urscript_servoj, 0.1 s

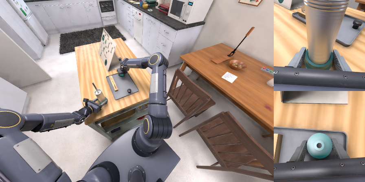R joints 35 54 32 71 116 -35 22, 673 -382 24, 50 -4 -87, -8 -100 0, 59. L joints -6 60 2 107 118 39 3, 511 -77 28, 39 -83 -41, -91 -42 -1, 65. Torso joints 455. Base. Camera 30 -48 680, 45 -38 -81, -64 -77 0
servoj([0.6160, 0.9476, 0.5547, 1.2452, 2.0316, -0.6086, 0.3887]) # right
rq_move(118) # right
servoj([-0.1052, 1.0407, 0.0435, 1.8622, 2.0546, 0.6816, 0.0547]) # left
rq_move(105) # left
set_torso([0.455])
set_base([0.000, 0.000, 0.0000])

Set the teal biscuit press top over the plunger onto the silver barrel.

servoj([0.6167, 0.9377, 0.5642, 1.2438, 2.0411, -0.6231, 0.3801]) # right
rq_move(141) # right
rq_move(127) # left
set_base([0.000, 0.000, -0.0001])
